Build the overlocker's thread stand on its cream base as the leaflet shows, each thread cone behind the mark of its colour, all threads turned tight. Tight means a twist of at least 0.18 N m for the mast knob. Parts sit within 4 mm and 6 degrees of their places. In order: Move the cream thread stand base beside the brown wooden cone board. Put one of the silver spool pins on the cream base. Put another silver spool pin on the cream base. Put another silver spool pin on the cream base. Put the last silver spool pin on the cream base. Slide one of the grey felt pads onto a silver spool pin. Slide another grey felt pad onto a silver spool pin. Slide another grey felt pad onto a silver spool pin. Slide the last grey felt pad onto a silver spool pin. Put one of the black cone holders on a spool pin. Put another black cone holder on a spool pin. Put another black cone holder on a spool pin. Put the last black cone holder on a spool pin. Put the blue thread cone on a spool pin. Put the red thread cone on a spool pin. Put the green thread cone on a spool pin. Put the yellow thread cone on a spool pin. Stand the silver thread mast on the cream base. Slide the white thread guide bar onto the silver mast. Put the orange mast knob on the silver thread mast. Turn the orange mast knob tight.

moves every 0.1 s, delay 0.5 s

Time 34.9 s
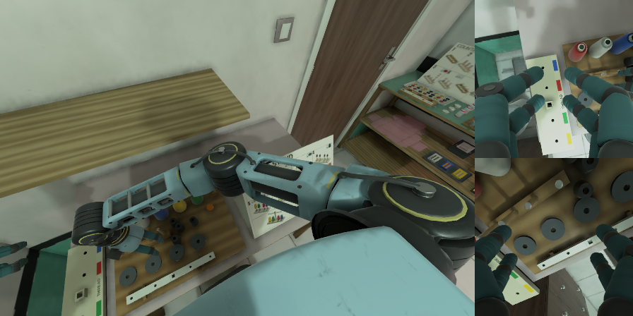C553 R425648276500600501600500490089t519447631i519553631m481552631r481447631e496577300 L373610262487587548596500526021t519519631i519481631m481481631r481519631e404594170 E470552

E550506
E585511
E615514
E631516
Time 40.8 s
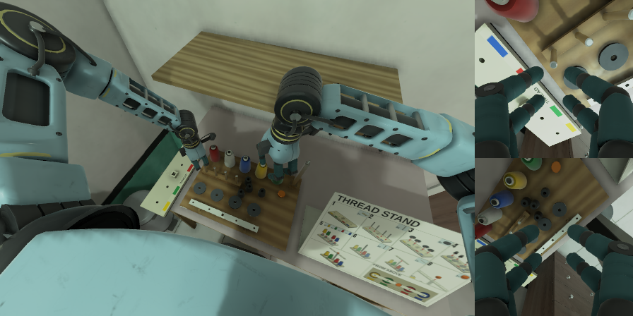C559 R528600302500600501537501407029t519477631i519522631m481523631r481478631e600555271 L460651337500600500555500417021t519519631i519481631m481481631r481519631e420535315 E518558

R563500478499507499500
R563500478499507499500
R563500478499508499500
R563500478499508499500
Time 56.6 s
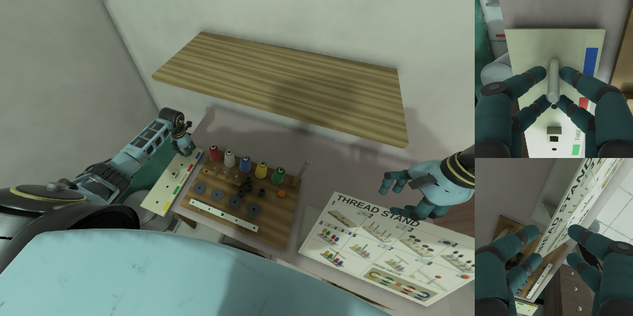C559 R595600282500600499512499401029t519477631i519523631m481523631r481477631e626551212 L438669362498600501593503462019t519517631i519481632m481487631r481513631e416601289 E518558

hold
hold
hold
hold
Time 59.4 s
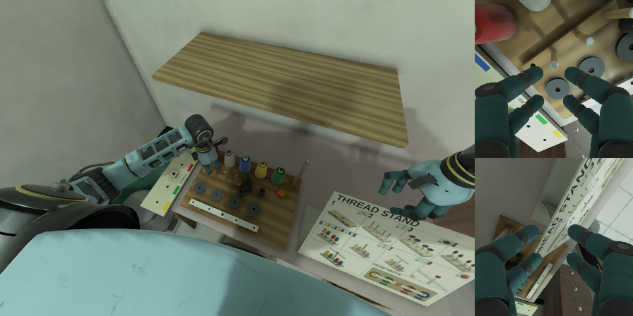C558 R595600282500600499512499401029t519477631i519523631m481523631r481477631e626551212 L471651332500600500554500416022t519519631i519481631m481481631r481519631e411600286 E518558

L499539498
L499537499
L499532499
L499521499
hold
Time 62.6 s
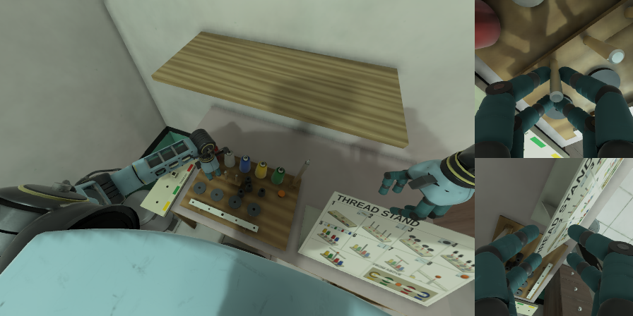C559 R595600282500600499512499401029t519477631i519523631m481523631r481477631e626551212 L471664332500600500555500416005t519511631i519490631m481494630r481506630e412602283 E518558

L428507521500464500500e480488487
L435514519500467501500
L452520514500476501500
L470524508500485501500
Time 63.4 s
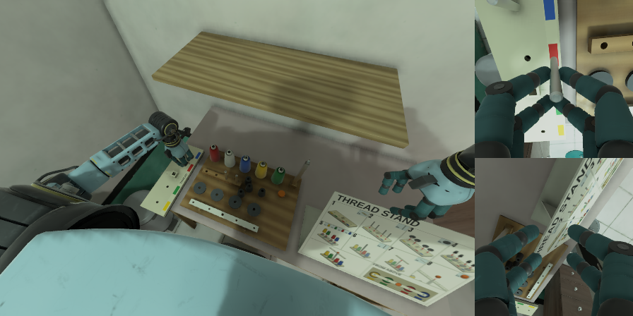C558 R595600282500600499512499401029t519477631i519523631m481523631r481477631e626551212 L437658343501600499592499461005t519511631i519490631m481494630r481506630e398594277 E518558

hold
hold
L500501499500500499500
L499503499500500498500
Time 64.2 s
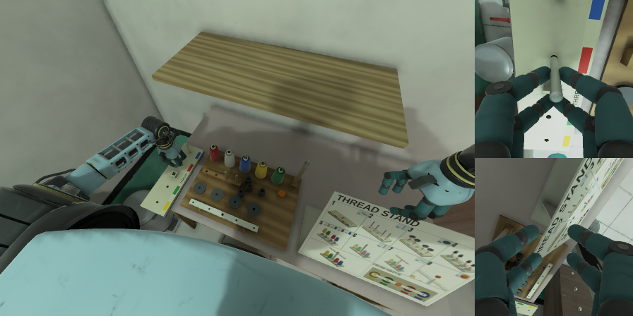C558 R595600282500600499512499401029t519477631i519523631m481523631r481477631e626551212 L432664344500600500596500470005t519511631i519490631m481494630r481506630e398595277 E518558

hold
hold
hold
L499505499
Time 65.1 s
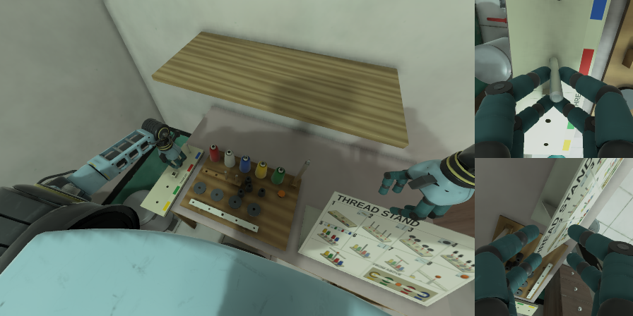C558 R595600282500600499512499401029t519477631i519523631m481523631r481477631e626551212 L432666344502600500596498470005t519511631i519490631m481494630r481506630e399595276 E518558

Lt500508500i500492499m500491500r500510500
Lt500504500i500494499
Li500497500m500494501
hold
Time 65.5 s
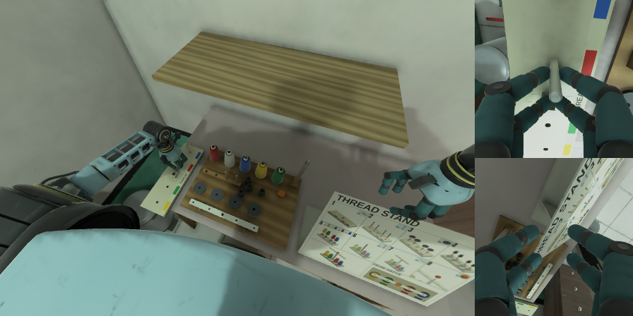C558 R595600282500600499512499401029t519477631i519523631m481523631r481477631e626551212 L432669344502600500596498471008t519513631i519488631m481492630r481507631e400596276 E518558

Lm500498500
Lr500501500
Lm500499500
hold
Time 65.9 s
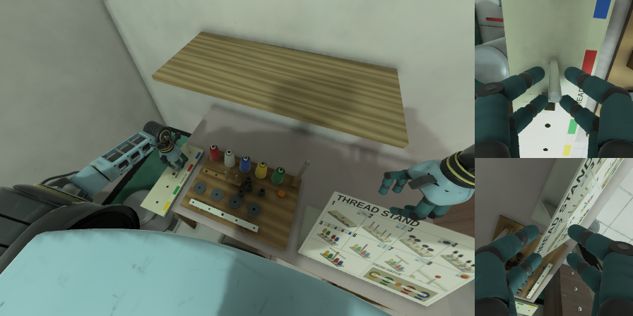C558 R595600282500600499512499401029t519477631i519523631m481523631r481477631e626551212 L432669344502600500596498471021t519519631i519482631m481484631r481516631e400596276 E518558

hold
L499485500
L500470500t500501500i500499500m500499500r500501500
L505451501500502500500e490487503
L515442502500505500500e493488508
L535449505500512500500e507497518
L556463508500519500500e523507528
L573480504500525500500e536515531
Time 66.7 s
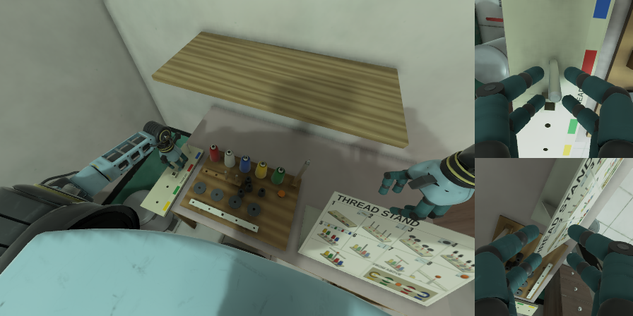C558 R595600282500600499512499401029t519477631i519523631m481523631r481477631e626551212 L432667344502600500596498470020t519518631i519482631m481482631r481518631e398595276 E518558

L581490497500529500500e542518530
L582496484500530501500e540517522
L579497471501530501500e536516515
L572498457501530500500e530515507
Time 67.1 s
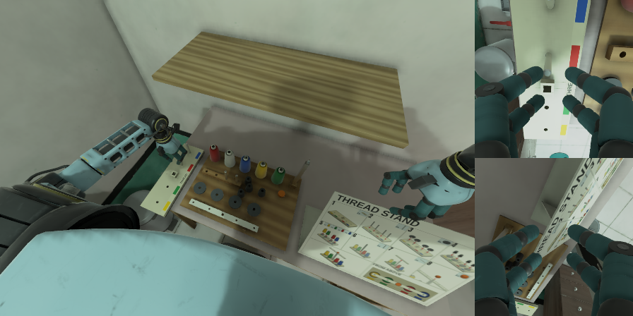C558 R595600282500600499512499401029t519477631i519523631m481523631r481477631e627551213 L437652345502600500593498464022t519519631i519481631m481481631r481518631e399593281 E518558

L563500450500528500500e522510505
L547505456500522499500e514505505
L532510466500516500500e509502504
L517510480
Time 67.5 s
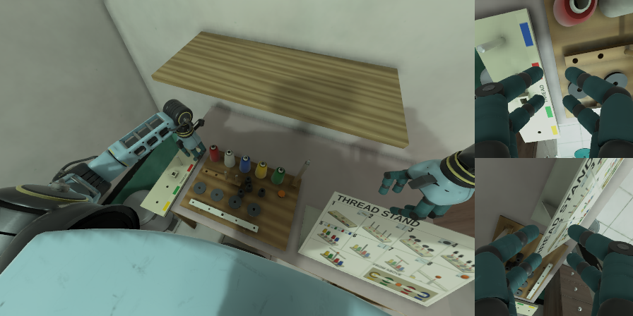C559 R595600282500600499512499401029t519477631i519523631m481523631r481477631e626551212 L461649344501600499579499439022t519519631i519481631m481481631r481519631e410598288 E518558

hold
L502503496
hold
hold
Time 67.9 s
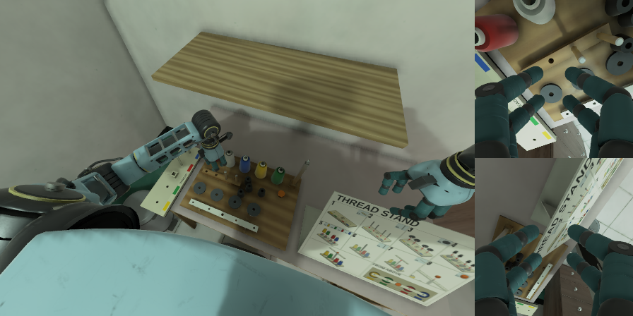C558 R595600282500600499512499401029t519477631i519523631m481523631r481477631e626551213 L480649331500600500559500419022t519519631i519481631m481481631r481519631e416601290 E518558

hold
L499511499
L499523499
L499535499
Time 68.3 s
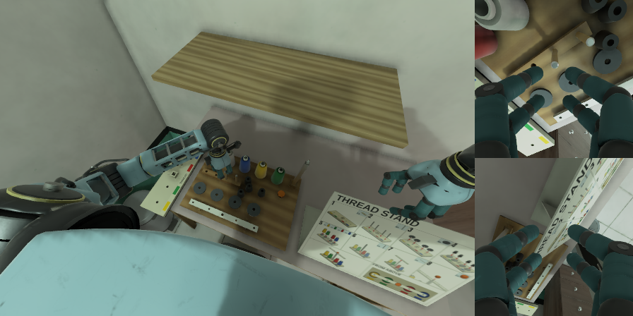C558 R595600282500600499512499401029t519477631i519523631m481523631r481477631e626551212 L483651328500600500554500416022t519519631i519481631m481481631r481519631e417601290 E518558

L499540499
L499538499
L499532499
L499521499
hold
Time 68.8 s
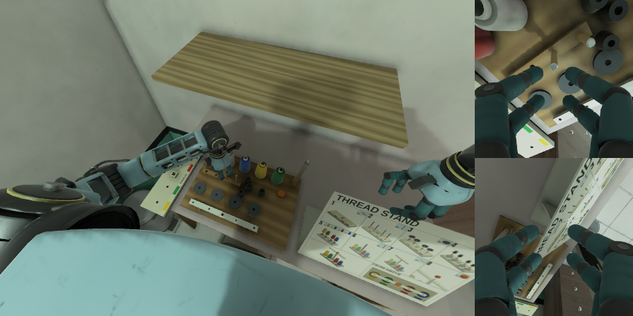C558 R595600282500600499512499401029t519477631i519523631m481523631r481477631e626551212 L483655328500600500554500416022t519519631i519481631m481481631r481519631e417602289 E518558

hold
Lt500495500i500506500m500505500r500496500
hold
Lt500495500m500505500
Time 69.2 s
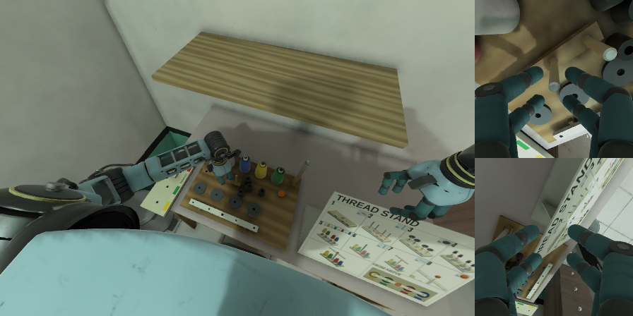C558 R595600282500600499512499401029t519477631i519523631m481523631r481477631e626551212 L483667328500600500554500416022t519519631i519481631m481481631r481519631e418603288 E518558

Lt500495500i500506500m500505500r500496501
Lt500495500i500506500m500505500r500496500
Lt500495500i500506500m500505500r500496500
Lt500501500i500501500m500505500r500495500
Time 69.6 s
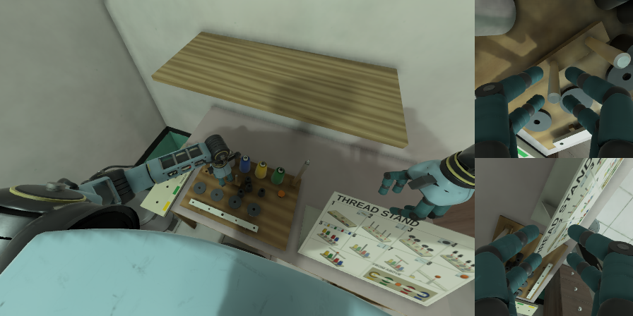C558 R595600282500600499512499401029t519477631i519523631m481523631r481477631e626551212 L483668328500600500554500416018t519517631i519483631m481483631r481517631e418604287 E518558

Lt500501500m500505500r500495500
Lm500505500r500495500
Lr500495500
Lt500497499i500505498m500502499r500498499
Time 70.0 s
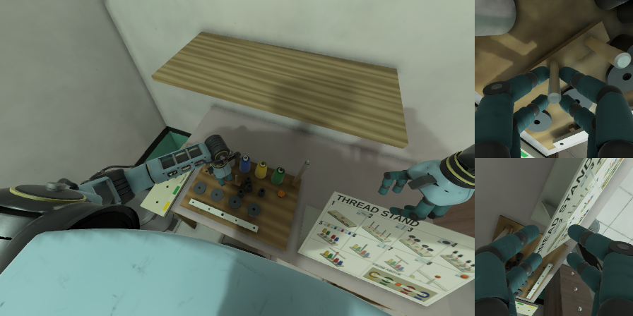C558 R595600282500600499512499401029t519477631i519523631m481523631r481477631e626551212 L483668328500600500554500416007t519512631i519489632m481489631r481513631e418604287 E518558

Lt500494497i500510496m500507496r500493496
Lt500492497i500512495m500509495r500491495
hold
hold
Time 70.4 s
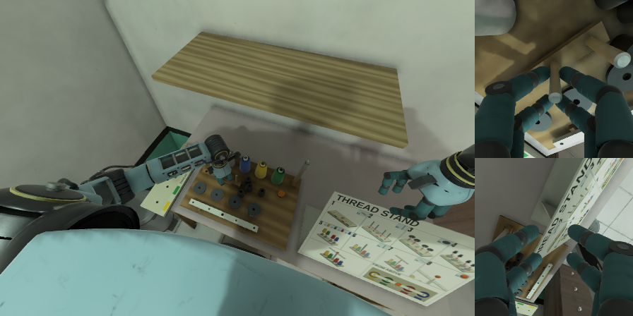C558 R595600282500600499512499401029t519477631i519523631m481523631r481477631e626551212 L483668328500600500554500416008t519513632i519489632m481494631r481508631e418603287 E518558

L499485499
L497472499500499499500e494497502
L484462497500493499500e482492498
L467462493500486500500e470488491
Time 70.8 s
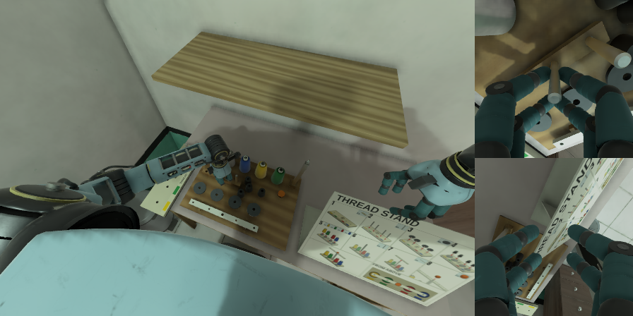C558 R595600282500600499512499401029t519477631i519523631m481523631r481477631e626551212 L483668328500600500554500416005t519511631i519490631m481495630r481507630e418603287 E518558

L446475489499477500500e455482481
L431489487499470500500e446475472
L421500485499465500500e441467467
L417505485499463501500e442458466
L415507484500462501500e445448469
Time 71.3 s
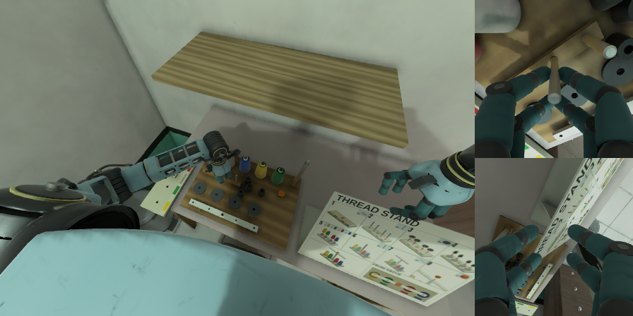C559 R595600282500600499512499401029t519477631i519523631m481523631r481477631e626551212 L481661327501600500557500418005t519511631i519490631m481495630r481507630e414601287 E518558

L417508484500463501500
L423507485500466501500
L431505487500469501500e470433493
L443507489500474501500e481451493
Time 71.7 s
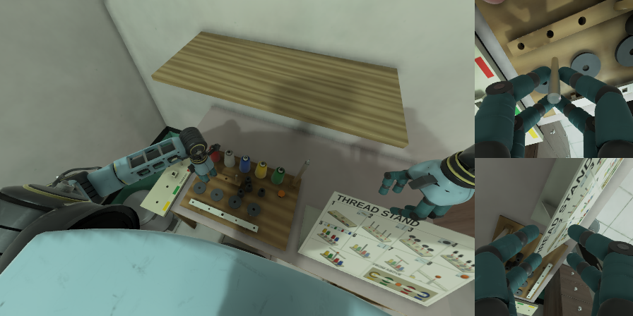C558 R595600282500600499512499401029t519477631i519523631m481523631r481477631e626551212 L464657324501600500576499435005t519511631i519490631m481495630r481507630e401596280 E518558

L457511491500481501500e490475490
L471513493500487501500e496494489
L483510495
hold
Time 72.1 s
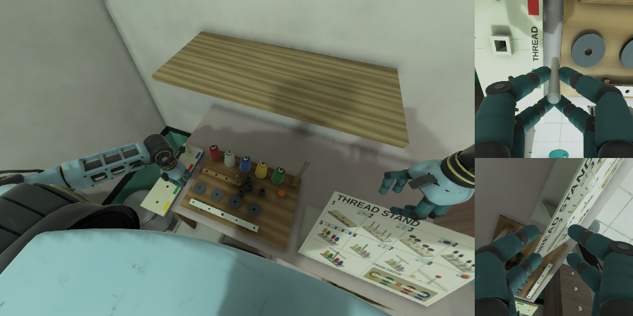C558 R595600282500600499512499401029t519477631i519523631m481523631r481477631e626551213 L437659319501600500596499474005t519511631i519490631m481495630r481507630e383573271 E518558

hold
hold
hold
hold
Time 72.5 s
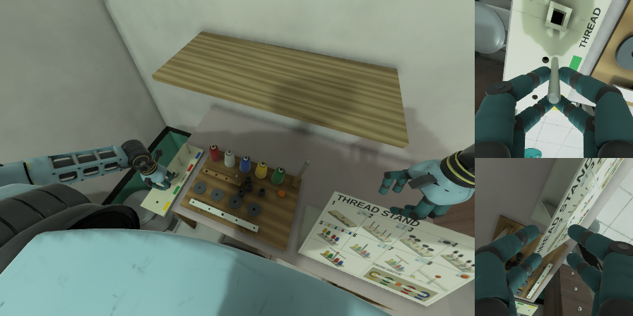C558 R595600282500600499512499401029t519477631i519523631m481523631r481477631e626551213 L423663317501600500600499494005t519511631i519490631m481495630r481507630e380567268 E518558

L500501499500500501500
L500503499500500502500
L500505499
L500506499
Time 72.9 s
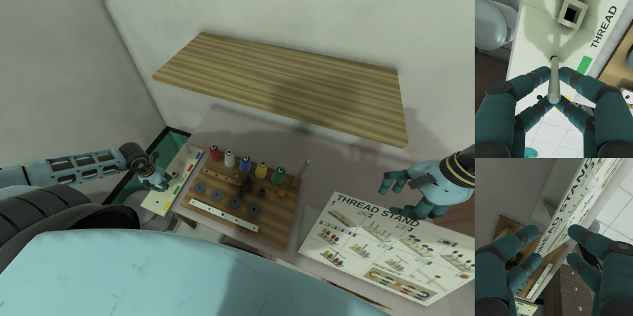C558 R595600282500600499512499401029t519477631i519523631m481523631r481477631e626551213 L422664316500600500600500496005t519511631i519490631m481495630r481507630e380567267 E518558

hold
L500502499
L500500499500500500500
L500500499
hold
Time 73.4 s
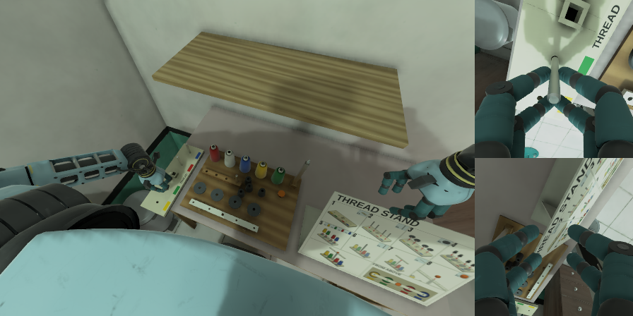C558 R595600282500600499512499401029t519477631i519523631m481523631r481477631e626551213 L422665316499600500600501496005t519511631i519490631m481495630r481507630e381569268 E518558

hold
L500505499
L500510499t500495498i500509496m500506497r500494497
L500510499t500498499i500503499m500502499r500498499
Lt500501500i500499500m500499500r500501500
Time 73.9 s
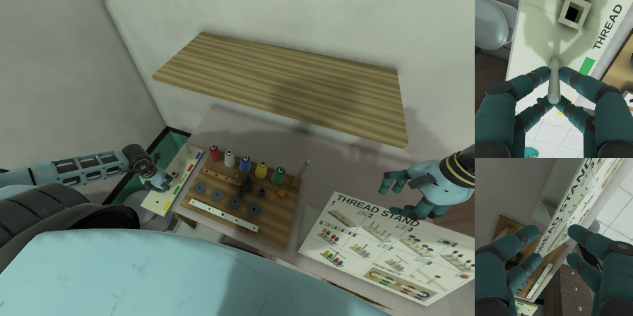C558 R595600282500600499512499401029t519477631i519523631m481523631r481477631e626551213 L422666316498600500600502496005t519511631i519490631m481495630r481507630e381570267 E518558

Lt500503500i500497500m500497500r500503500
Lt500505500i500495500m500495500r500505500
L500500499t500508500i500492499m500490500r500509500
Lt500504500i500494499m500490500
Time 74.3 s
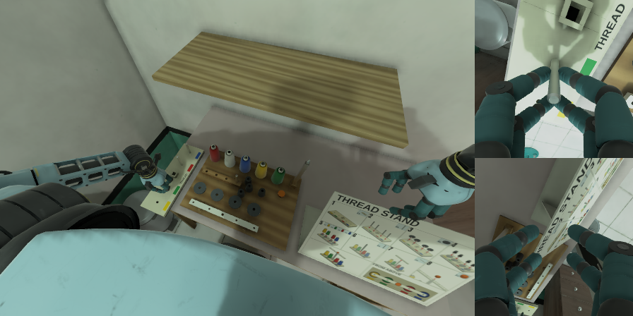C558 R595600282500600499512499401029t519477631i519523631m481523631r481477631e626551213 L422668316498600500600502496005t519512631i519490631m481494630r481507630e382572267 E518558

hold
Lt500499500i500499500r500503500
hold
hold
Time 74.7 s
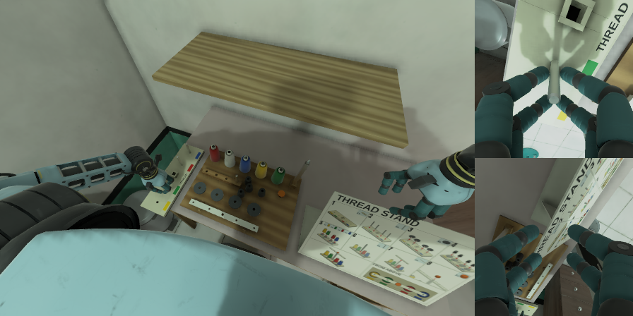C558 R595600282500600499512499401029t519477631i519523631m481523631r481477631e626551213 L422669316498600500600502496015t519517631i519485631m481490631r481512631e382573267 E518558

L499485499
L500470499e493470508
L502451499e491478490
L506439498500502500500t500501500i500499500m500499500r500501500e495500470
L518436493499507500500e499517465
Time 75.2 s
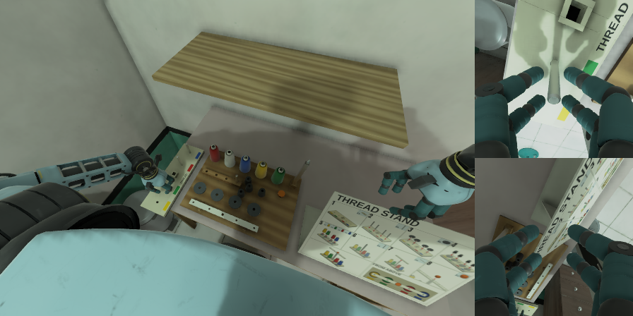C558 R595600282500600499512499401029t519477631i519523631m481523631r481477631e626551213 L422669316498600500600502496020t519518631i519482631m481482631r481518631e382573267 E518558

L530440488500513500500e501513481
L541459486500518500500e502503507
L546478486500519500500e501488530
L546492487499519500500e503478546
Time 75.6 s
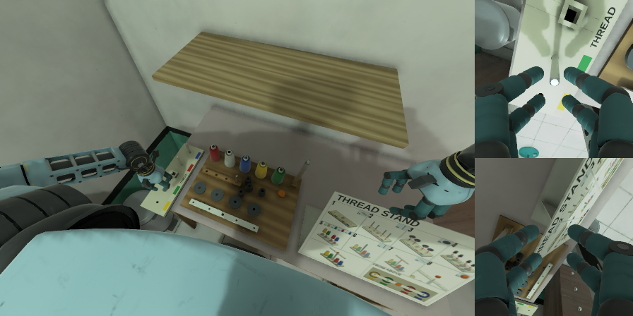C559 R595600282500600499512499401029t519477631i519523631m481523631r481477631e626551212 L423658316499600500600501496020t519518631i519482631m481482631r481518631e380567264 E518558

L544500488499518500500e507490543
L544503490499519499500e514520528
L546504492500519499500e521546516
L552504495500521499500
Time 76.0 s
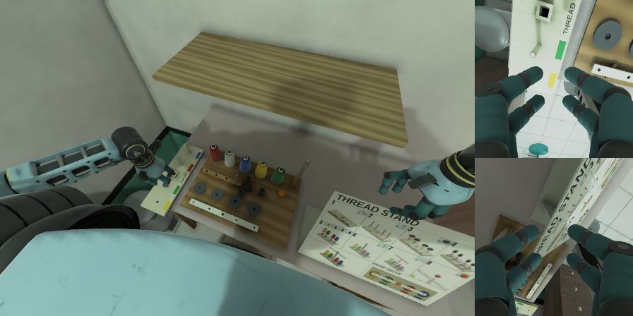C558 R595600282500600499512499401029t519477631i519523631m481523631r481477631e626551213 L433643314499600501598501481022t519519631i519481631m481481631r481518631e380569263 E518558

L562505500500525499500
L573506507500529499500
L580507515500532499500
L582507522500534499500
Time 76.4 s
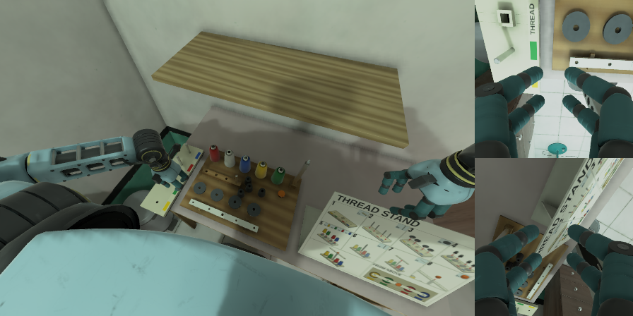C559 R595600282500600499512499401029t519477631i519523631m481523631r481477631e626551212 L446644310499600500593501462022t519519631i519481631m481481631r481519631e383572272 E518558

L579506528500534499500
L572506530501532498500e566513543
L556510526501525498500e551504534
L539513519501518498500
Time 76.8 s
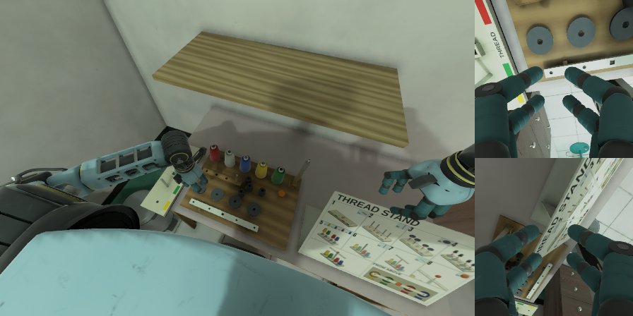C558 R595600282500600499512499401029t519477631i519523631m481523631r481477631e626551213 L466646312499600500579500439022t519519631i519481631m481481631r481519631e398593279 E518558

L521512511
hold
hold
hold
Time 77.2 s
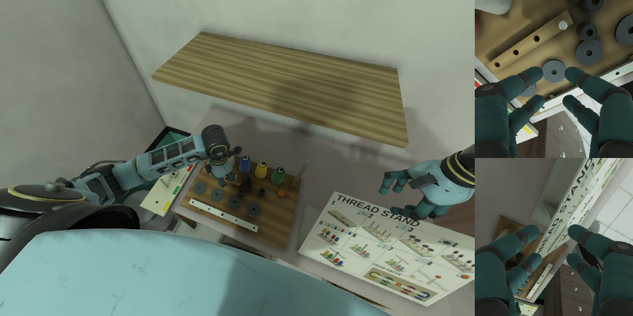C559 R595600282500600499512499401029t519477631i519523631m481523631r481477631e626551212 L489648320499600499554500416022t519519631i519481631m481481631r481519631e418600292 E518558

hold
L499500500500500500500
hold
L499506499
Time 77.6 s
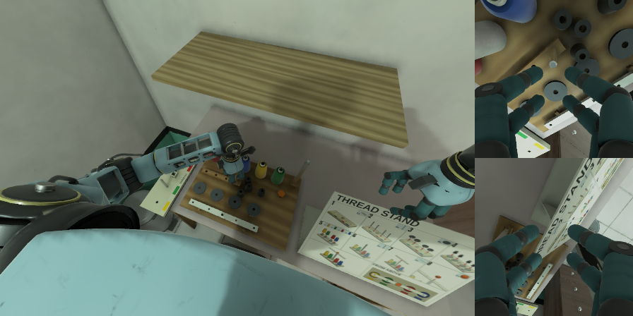C558 R595600282500600499512499401029t519477631i519523631m481523631r481477631e626551212 L495651323500600500547500411022t519519631i519481631m481481631r481519631e423601295 E518558

L498517499
L498529499
L498537499
L499539499
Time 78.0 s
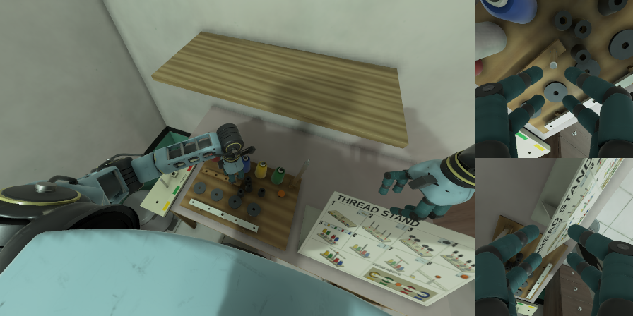C558 R595600282500600499512499401029t519477631i519523631m481523631r481477631e626551212 L495651324500600500547500411022t519519631i519481631m481481631r481519631e423601295 E518558

L499535499
L499527499
hold
hold
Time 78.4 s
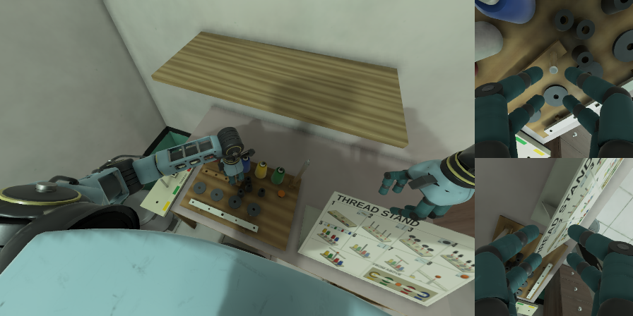C558 R595600282500600499512499401029t519477631i519523631m481523631r481477631e626551212 L494658323500600500546500411022t519519631i519481631m481481631r481519631e424602293 E518558

hold
Lt500495500i500505500m500504500r500496500
hold
Lt500495500r500496500
